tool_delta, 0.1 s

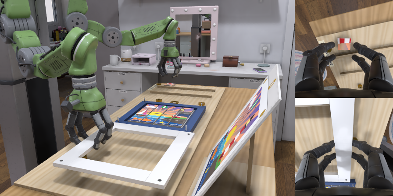R -160 330 711, 3 100 -2, -93 3 37, 34, tips 18 -26 146, 18 25 146, -18 25 146, -18 -26 146. L 110 327 1513, 0 100 0, 82 0 -57, 44, tips 18 30 147, 18 -30 146, -18 -30 146, -18 30 147. Base. Camera 400, -1 29 96, 100 3 0

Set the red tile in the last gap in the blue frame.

R500500499501500500485t500524490i500468487m500468487r500534484 L501500526500500500499t500500500i500500500r500500500 B500500500
